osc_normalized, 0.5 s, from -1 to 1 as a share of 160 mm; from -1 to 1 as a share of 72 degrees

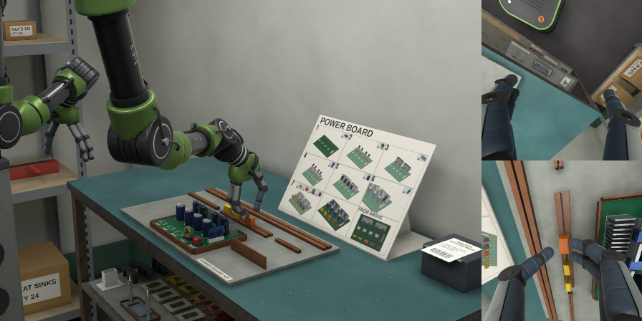R 595 -51 65, 17 -2 -99, -97 14 -17, 23, tips 0 -21 145, 12 20 147, -12 19 146. L 324 412 175, 0 0 -100, -35 94 0, 126, tips 0 75 145, 12 -74 147, -12 -74 147. Base. Camera -493 -1193 654, 65 71 -28, 73 -68 0

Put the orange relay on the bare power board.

[-0.001, 0.010, -0.115, -0.001, 0.001, 0.007, 0.63, 0.000, 0.000, 0.000, 0.000, 0.000, 0.000, 0.000, 0.000, 0.000, 0.000, 0.000, 0.000, 0.000, 0.000, 0.000, -1.00, 0.000, 0.000, 0.000, 0.000, 0.000, 0.000, 0.000, 0.000, 0.000, 0.000, 0.000, 0.000]
